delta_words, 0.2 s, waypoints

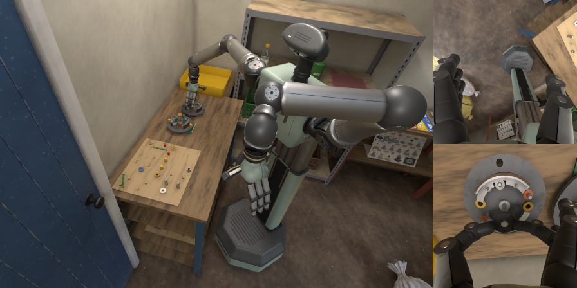R -89 1027 1511, 0 100 0, -28 0 -96, 27, tips 0 -24 129, 23 84 143, 0 21 130, -23 83 143. L 131 588 420, 0 100 0, -51 0 86, 126, tips 0 76 145, 23 -74 147, 0 -74 147, -23 -74 147. Base. Camera 1135, 6 70 71, 100 -8 0

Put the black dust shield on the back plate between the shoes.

R down 13 close 14t500503499i500500500m500494498r500500500 L right 0 tipaway 0 B500500500
